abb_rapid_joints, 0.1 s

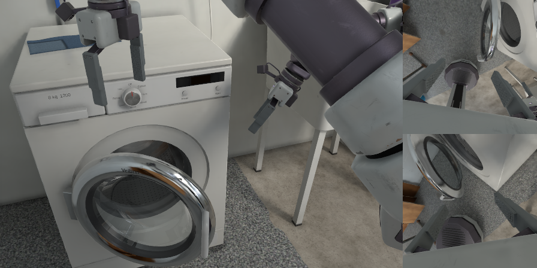R joints -5 86 -3 128 -53 -11 114, 422 -356 705, 46 28 -84, 19 -96 -22, 104. L joints 130 -9 -132 56 -74 59 149, 576 15 943, 0 0 -100, 0 -100 0, 104. Torso joints 508. Camera 188 455 1205, 38 -75 -55, -89 -45 -1
T_ROB_R: MoveAbsJ [-4.8,85.7,-3.5,128.0,-53.2,-10.7,114.4], vmax, fine, tool0;
T_ROB_R: g_MoveTo 104.0;
T_ROB_L: MoveAbsJ [129.6,-9.1,-132.2,56.3,-73.9,58.5,148.6], vmax, fine, tool0;
T_ROB_L: g_MoveTo 104.0;
Set_torso [508.4];

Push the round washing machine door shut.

T_ROB_R: MoveAbsJ [-5.6,75.8,-5.7,130.6,-52.8,-20.1,109.7], vmax, fine, tool0;
T_ROB_L: MoveAbsJ [129.6,-9.2,-132.3,56.3,-74.0,58.6,148.5], vmax, fine, tool0;
